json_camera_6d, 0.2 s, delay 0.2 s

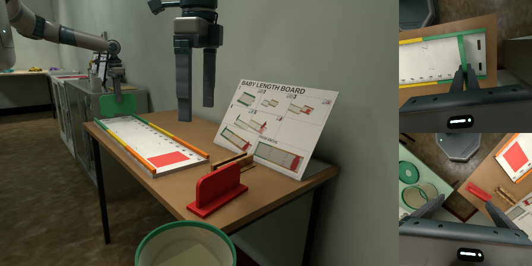R -3 -53 529, -1 95 31, 34 -28 90, 128. L -424 -173 1325, 0 95 30, -58 -25 78, 12. Base. Camera 383, 1 -95 -31
{"right": {"position": [-0.003, -0.053, 0.529], "rotation": [-0.941, -0.112, 0.320, 0.338, -0.284, 0.897], "gripper": 0.128}, "left": {"position": [-0.424, -0.173, 1.325], "rotation": [-0.816, 0.173, -0.551, -0.577, -0.247, 0.778], "gripper": 0.012}, "base": [0.000, 0.000, 0.000]}

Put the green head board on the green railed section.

{"right": {"position": [-0.003, -0.053, 0.528], "rotation": [-0.941, -0.111, 0.320, 0.338, -0.283, 0.897], "gripper": 0.128}, "left": {"position": [-0.447, -0.176, 1.348], "rotation": [-0.822, 0.167, -0.544, -0.569, -0.259, 0.780], "gripper": 0.000}, "base": [0.000, 0.000, 0.000]}
